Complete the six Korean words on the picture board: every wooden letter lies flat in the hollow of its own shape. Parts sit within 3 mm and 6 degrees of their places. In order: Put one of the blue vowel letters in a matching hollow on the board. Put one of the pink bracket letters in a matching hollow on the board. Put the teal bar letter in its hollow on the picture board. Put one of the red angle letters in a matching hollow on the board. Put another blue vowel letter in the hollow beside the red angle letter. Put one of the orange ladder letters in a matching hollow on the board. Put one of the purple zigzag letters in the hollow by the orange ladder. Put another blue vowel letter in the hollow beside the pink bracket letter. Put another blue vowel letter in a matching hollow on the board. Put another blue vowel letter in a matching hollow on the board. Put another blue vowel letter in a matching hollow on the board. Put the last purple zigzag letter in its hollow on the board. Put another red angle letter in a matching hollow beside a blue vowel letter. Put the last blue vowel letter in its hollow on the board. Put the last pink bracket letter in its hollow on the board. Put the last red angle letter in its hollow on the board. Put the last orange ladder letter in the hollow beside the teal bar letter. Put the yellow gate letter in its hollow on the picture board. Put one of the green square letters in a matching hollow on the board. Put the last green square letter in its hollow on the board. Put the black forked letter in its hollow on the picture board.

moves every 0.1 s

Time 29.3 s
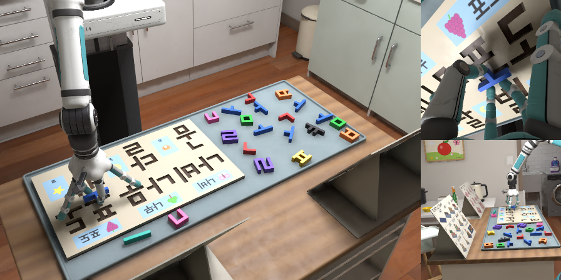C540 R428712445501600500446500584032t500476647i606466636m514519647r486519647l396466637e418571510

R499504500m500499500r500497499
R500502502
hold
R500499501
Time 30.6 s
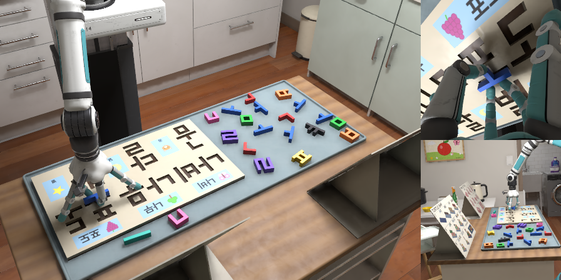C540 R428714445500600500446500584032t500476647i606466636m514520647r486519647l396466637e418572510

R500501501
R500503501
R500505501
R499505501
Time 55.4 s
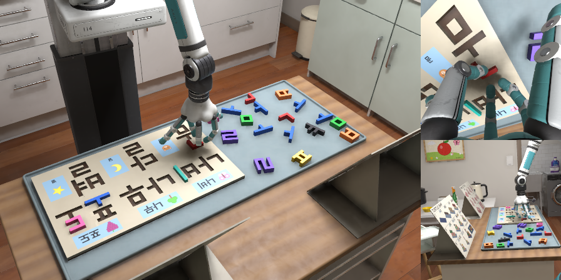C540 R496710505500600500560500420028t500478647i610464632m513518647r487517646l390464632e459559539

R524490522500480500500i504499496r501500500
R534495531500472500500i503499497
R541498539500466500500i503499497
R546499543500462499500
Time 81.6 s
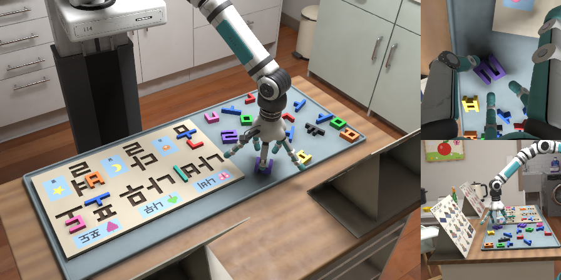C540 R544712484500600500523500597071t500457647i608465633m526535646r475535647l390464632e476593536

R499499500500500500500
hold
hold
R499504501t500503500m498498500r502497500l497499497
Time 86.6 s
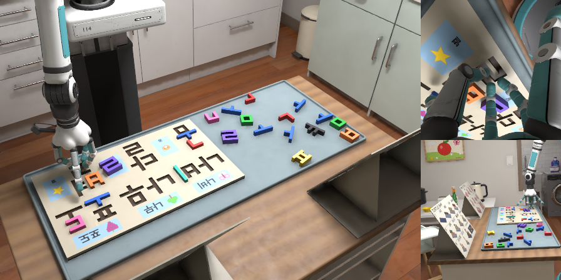C540 R408714477500600500584500554019t500484646i609464633m512516647r491513647l390464632e408558518

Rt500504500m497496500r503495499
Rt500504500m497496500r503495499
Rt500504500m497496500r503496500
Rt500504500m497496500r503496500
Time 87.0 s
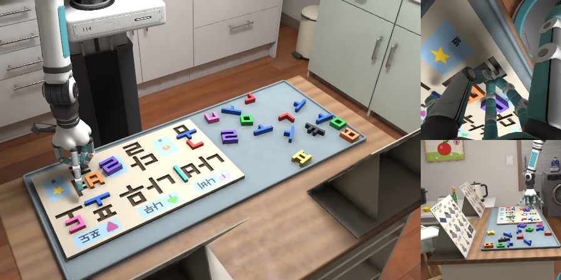C540 R408714477500600500584500554008t500489646i609464633m509512647r494507647l390464631e408558518

Rt500504500m497495499r504495502
Rt500501500i502499498m498498499r503497502l497499497
R499498501t500494500m501502499r497506498
R499496501t500491500m503506499r494511498
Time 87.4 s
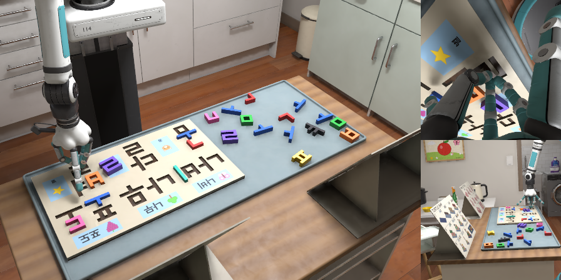C540 R408714477500600500584500554004t500490647i608464633m508509647r495505649l389464631e408558518

R500494501500501500500t500489500i504499496m505508500r494510497
R500491501500502500500t500489500m506509500r492512499
R502490500500507500500t500489500m506509501r492511500
R504491500500515500500t500489500i502499498m507510500r492511500
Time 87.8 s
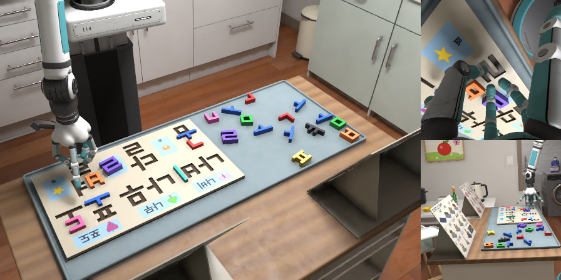C540 R408710477500600500587500550031t500476646i609464633m514519646r487518646l389464631e408555520

R506494501500525500500t500489500m507510500r492511500
R508497501500534500500t500489500m507509500r493510500
R510498501500540500500i504499496
R511499501500543500500
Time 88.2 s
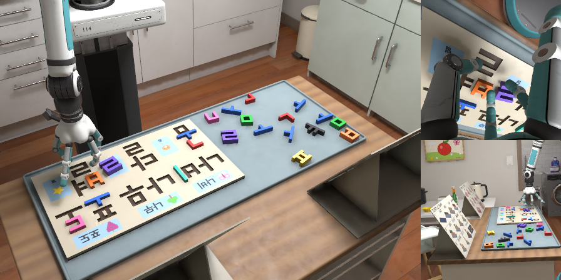C540 R411709477500600500599500512056t500464646i608464633m521529646r479529646l389464631e410554521

R511499501500544500500
R511499501500545500500i502500498m500501500
R511499501500545500500
R511499501500545500500
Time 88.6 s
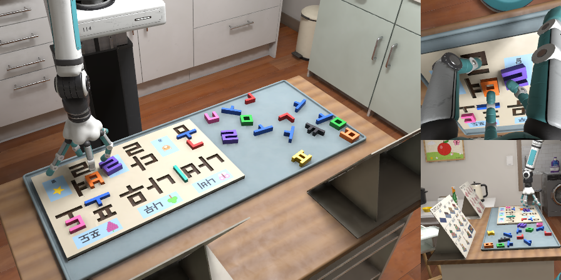C540 R417709477500600501580501440061t500461646i607465634m523531647r477531646l389464631e413554521

R511499501500545500500i503499498
R511499501499545500500
R511500501499544500500i504499497
R510500501500544500500i504498496
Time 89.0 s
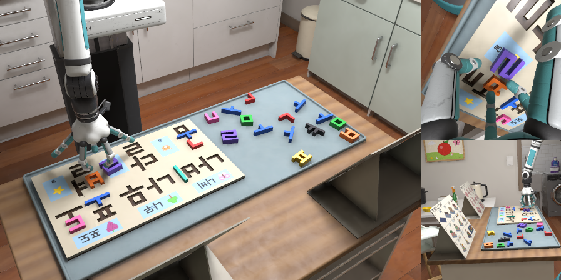C540 R422709477499600500525500403061t500461646i610465632m522531647r477531646l389464631e416554521

R510499501500545499500i503499497
R511499501500545499500
R511500501500543500500i503499497
R510501501500541500500
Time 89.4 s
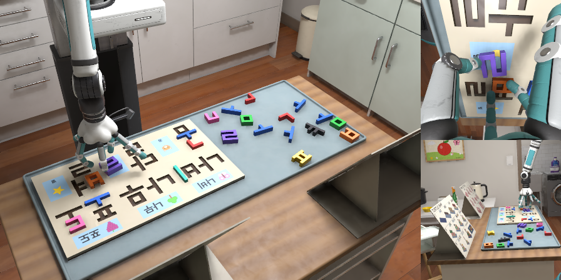C540 R427709477500600500459500409061t500461646i611464631m522531647r477531646l388464630e419555521

R508500501500534500500
R505500501500525500500
R503500501500515500500
R501500501500507499500
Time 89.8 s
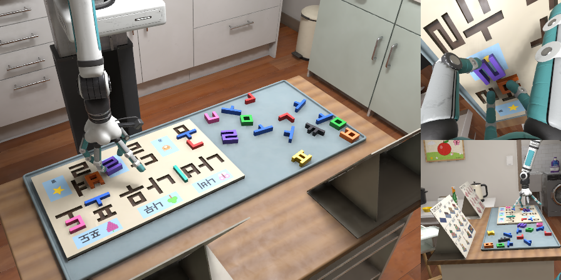C540 R430710477500600500427500432061t500461646i612464630m522531647r477531646l388464630e421555521

hold
R499499501500500500500
hold
hold
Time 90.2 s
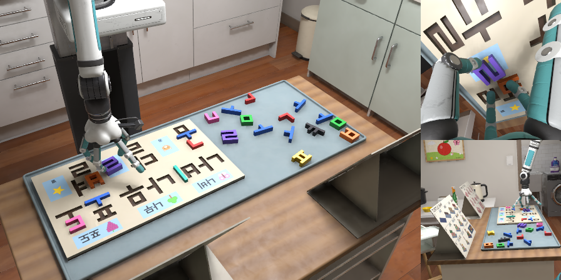C540 R430710477500600501425500434061t500461646i612464630m522531647r477531646l388464630e421555521

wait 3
R500500501
hold
hold
R499503500
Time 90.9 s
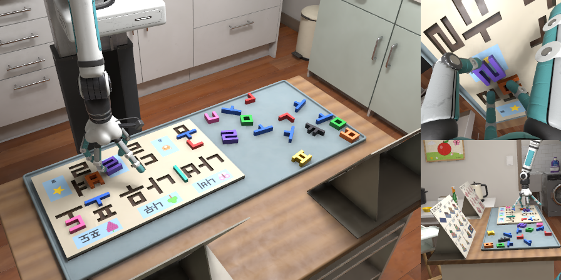C540 R430710477500600501425500433061t500461646i612464630m522531647r477531646l388464630e421555521

R499506500
R499509500
R499510500
R499509501
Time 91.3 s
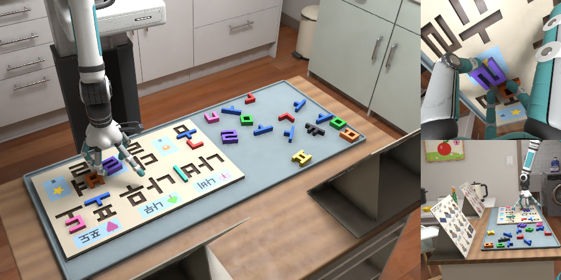C540 R430714477500600501425501433061t500461646i612464630m522531647r477531646l388464630e421558519

R499505501
R499502501
hold
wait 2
Rt500503500i501500499m498497500r502497500l499499499
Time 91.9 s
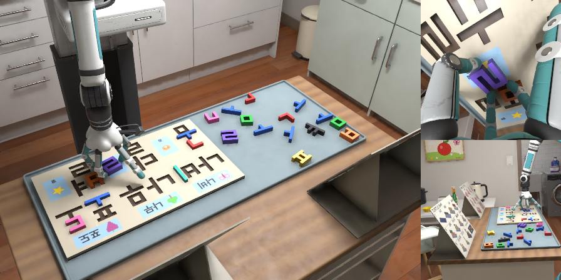C540 R430715477500600501425500433061t500461646i612464630m522531647r477531646l388464630e421560518

R500500501t500505500m497496500r503496500
Rm497496500
Rt500505500m497496500r503496500l499500499
Rt500502499m499498499r501499499
Ri500499500r500499499l501501501
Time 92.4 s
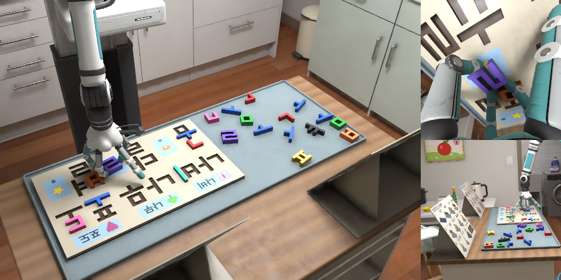C540 R430716477500600501425500433054t500465647i611464631m520528647r480528647l389464631e421560518

Ri499500501l502501502
hold
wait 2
R499497501
R499495500
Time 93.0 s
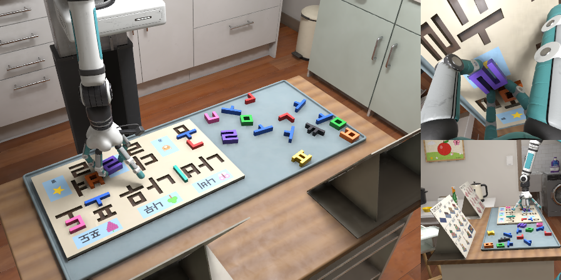C540 R430715477500600501425500433054t500465646i610464632m520528646r480528646l391465633e421560518

R498491500
R496489501500501500500i499501501m501498500l501500500
R488488500500503500500
R478489499500504500500
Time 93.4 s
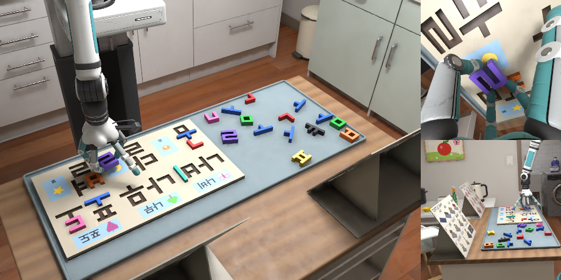C540 R427711477500600501424500435054t500465646i609465633m521528647r480528646l394466636e420556520

R468493497500506500500
R462499497500508500500
R463504498500507500500
R469507498500506500500
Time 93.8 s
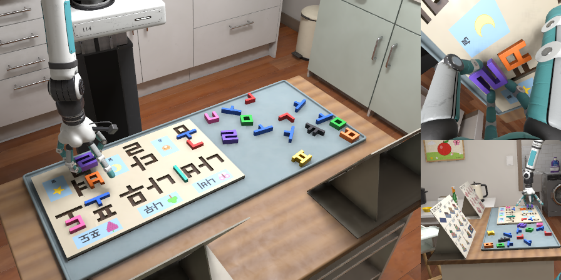C540 R413711476501600501418501443054t500465646i609465633m521528647r480529646l396466637e410556520

R480508499500504500500i499500501m499499499r499498500
R490507500499502501500
R497505501
R499503501i500500499
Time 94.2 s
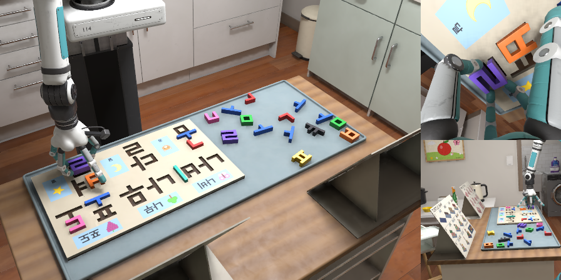C540 R407714476500600500416500446054t500465646i608465634m520528646r479528646l396466637e407558518

R500501500500500500500
hold
hold
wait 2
R499501501500499500500
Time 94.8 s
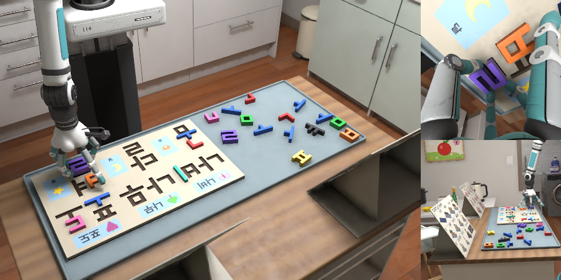C540 R407714476500600500416500446054t500465646i604466637m520528646r479528646l396466637e407559517

R499503500m501498500r500499500
R499504500
R499504501
hold
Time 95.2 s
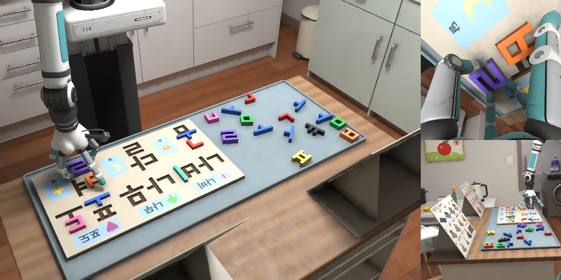C540 R407716476500600500416500445054t500465646i604466637m521528646r479528646l396466637e407560516

R500501501
hold
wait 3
Rt500501500i502499498m500499500r500499500l498499498
Rt500499500i501500500m500499500r500499500l499500500
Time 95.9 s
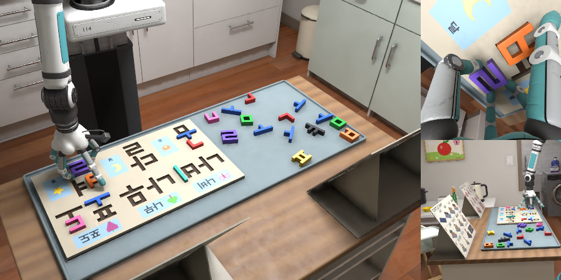C540 R407717476500600500416500445055t500465646i604466637m521528646r479528646l396466637e407560516

R500501501m500501500r500501500
Rt500499500m501501500r499501500
Rt500499500i500499500m501502500r499502500l500499500
R500500501t500498500i498500501m502502500r498502500
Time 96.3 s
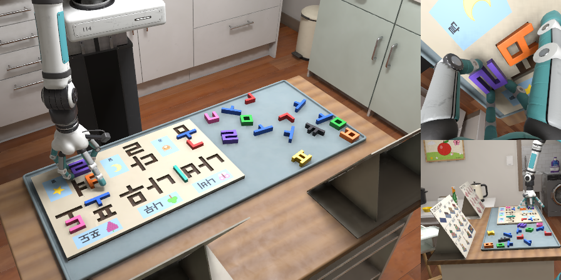C540 R407717476500600500416500445056t500464646i605466636m521529646r479529646l395466636e407560516

R499498501i499500501
R499495501t500498500m502502500r498502500l500501500
R500490501i504499497r499501500l497500498
R500486501i506498495l494499495
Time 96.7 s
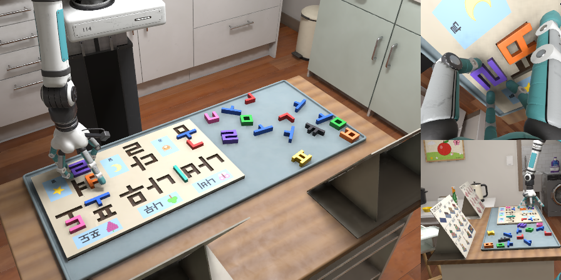C540 R407715476500600500416500445061t500462646i605466637m523531646r477531646l397466637e407559517

R500486500l492498493
R499489500i505499496l493498494
R499494501i504499496l494498494
R500497501l496498496
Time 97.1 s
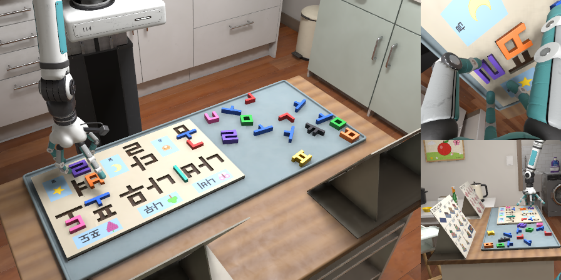C540 R407710476500600500416500445061t500461646i610464632m523531646r477531646l390465632e407556520

R500499501i503499497l497499497
Rl496499496
R500499501t500501500r501500500l497499497
R502498503t500504500m498497500r503497500
R506496506500499500500t500508500m495494500r505494500
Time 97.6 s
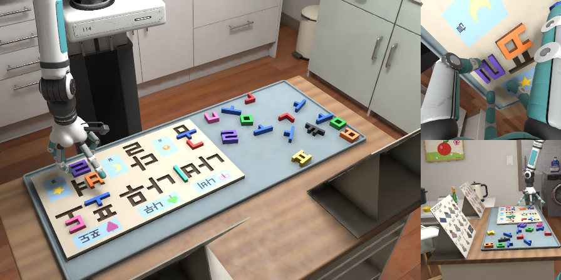C540 R408710476500600500416500445059t500463646i611464631m522530646r478530646l390464632e407555520

R516494513500498500500t500510500m494492500r506492500
R528493520500496500500t500511500m493491500r507491500
R540492529500493500500t500509500m494491500r506491500
R548493536500491499500t500502499i501499499m499499499r501498499l499499499
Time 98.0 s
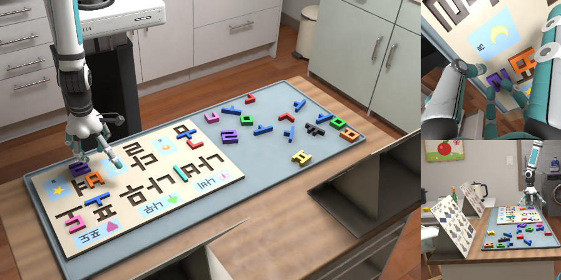C540 R419707484500600500420500440035t500476646i611464631m515521646r485521647l390464632e415551524

R553495540500490499500t500500501i502499498m500500501r500499500l497499497
R554498540500489500500t500502500m499498500r501498500
R555499541500488500500t500501500m500499500r501499500l498500498
R555499540500487499500t500502499i499500500m499498499r502498499l500501500
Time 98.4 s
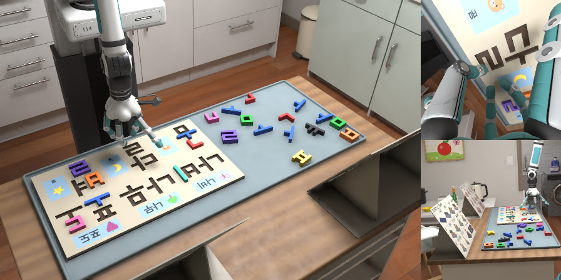C540 R444706501499600500431499428031t500477646i612464630m514519646r486519646l389464631e431547532

R554499540501487499500t500501500i501500499m498498500r501499500l498499498
R554500541501486499500t500501500i501500499m499499500r501499500l498499498
R555500541500486499500t500501500i501500499l499499498
R555500540500486499500i503499497l497499497
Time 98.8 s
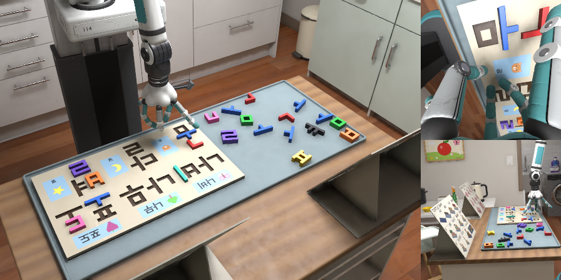C540 R465706516499600500445500416028t500478646i610464632m513518646r487518646l390464632e447547543

R555500540501487499500t500501500i503499497m499499500l497499497
R554500540501488499500i502499498l498499498
R554502540501489499500i501500499r501499500l500500499
R555505539501489499500i504499496r500501500l497499497
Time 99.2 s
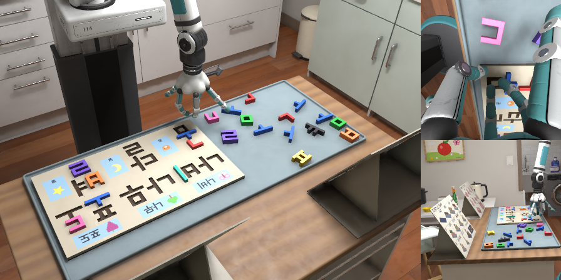C540 R490707533499600500462499407027t500479646i609465633m513517646r487518646l391464633e461549555

R553507538501491499500i504499496r500500501
R548508535500493499500i504499496l493498494
R537508527500495499500t500499500i502499498l496499496
R526508519501496499500l497499497
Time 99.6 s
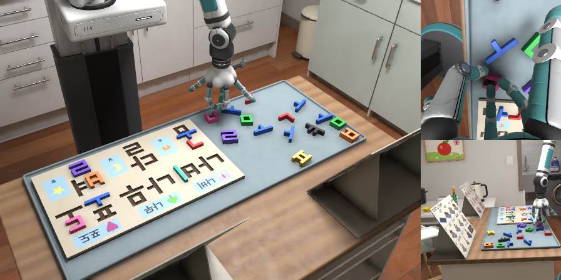C540 R512710549500600499474499403027t500479646i609465633m512517646r487518647l389464631e472556565

R514506510
R505503504i504499496
R500501501500500500500
hold
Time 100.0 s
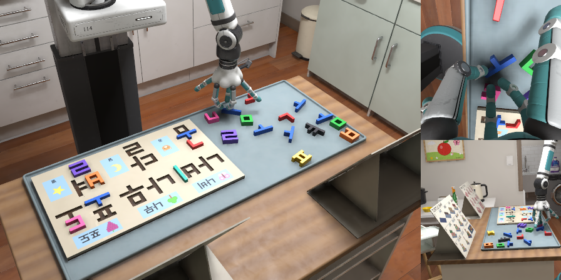C540 R518713553500600500477500403027t500478646i608465633m512517646r487518647l387463629e475559566

Ri502499498
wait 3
Ri504499496
R498498500
Ri506498494
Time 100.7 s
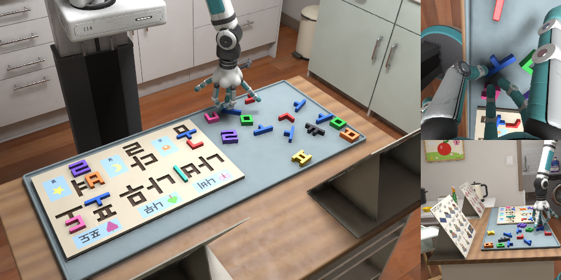C540 R518713552500600500477500403027t500478646i608465634m512517646r487518647l387463629e474558566

R499499500
hold
Ri504499496
R499502500t500503501i503499497m498498501r502496500
R498507500t500504501m498497501r503495500
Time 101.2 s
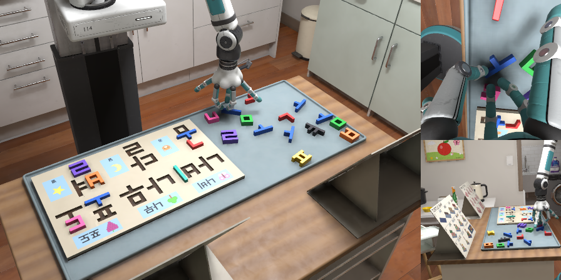C540 R518713552500600500477500403026t500479646i610464632m512517647r488517647l387463629e475559566

R498511500t500505500m497496500r504495499
R498512500t500506499m496495499r504495499
R499509501t500506500m496495500r504495500
R499504501t500505500m497496500r503496500
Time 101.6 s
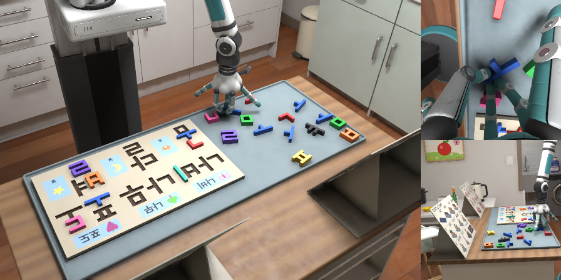C540 R517718552499600500477500403011t500486647i610464632m508511647r492511647l387463629e477563565

R499501500t500505500m497495500r503496500
Rt500502499m499498499r501498499
Rt500503498i501500499m498498498r502497498l503501503
Rl505501504
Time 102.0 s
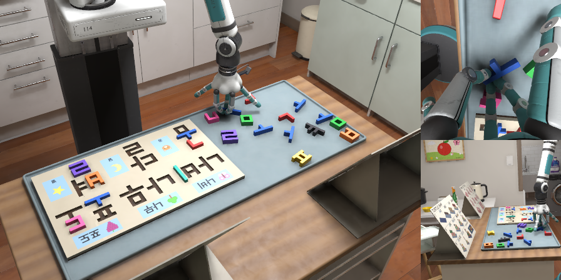C540 R517719552500600500477500403009t500487647i609465633m507510647r493510647l388464630e477563565

R499497501i499500500m499498498
R499493501l503501503
R498487500m499498499l503501502
R497482499500501499500
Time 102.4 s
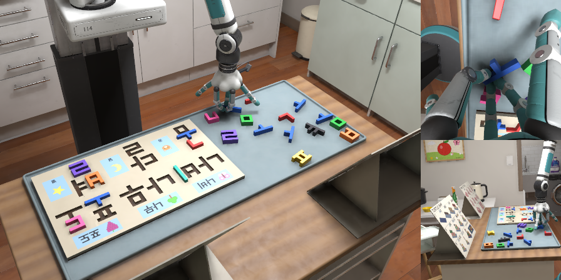C540 R517715552500600500477500403009t500487647i605466636m508510647r493510647l393465634e476561566

R492478493500504500500
R485477484500509500500
R475480473500516500500
R465486462500524500500
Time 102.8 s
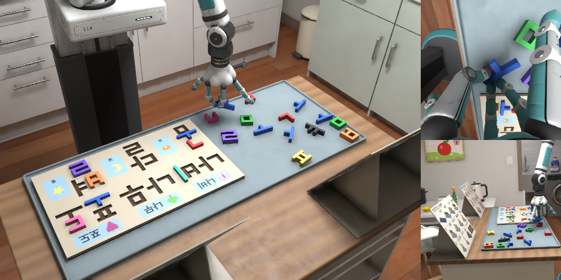C540 R509706543500600500459500409009t500487647i605466636m508510647r493510647l394465635e468553563

R458491454500529500500
R455496450500531500500
R453499449500533500500
R453499449499534501500
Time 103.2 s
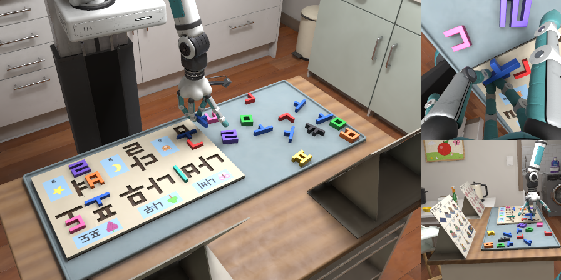C540 R489705522501600501421501439009t500487647i605466636m508510647r493510647l394465635e457550550

R453499449499534501500
R453499448499533500500
R453500448499533500500
R453500448500533501500
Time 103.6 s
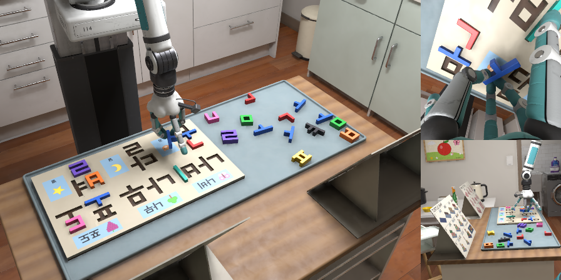C540 R469705499501600500401501485009t500487647i605466636m508510647r493510647l394465635e445550537

R453499448500532501500
R454499447499531501500
R453500448499531501500
R453499448499530500500
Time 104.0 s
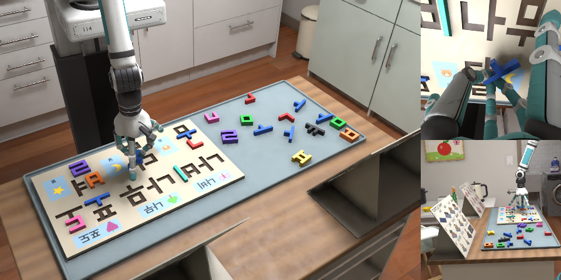C540 R448705476501600500405501533009t500487647i605466636m508510647r493510647l394465635e431554526

R453500448499529500500
R454500448500528501500
R454502449500526501500
R455505449499525501500
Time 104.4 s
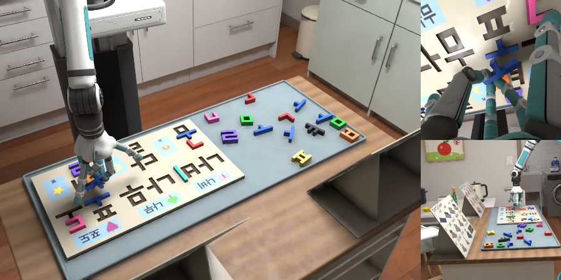C540 R430706457501600501424500565009t500487647i605466636m508510647r493510647l394465635e419561517

R460509455499522500500
R468512464499518500500
R478512476499512501500
R488512488499506501500
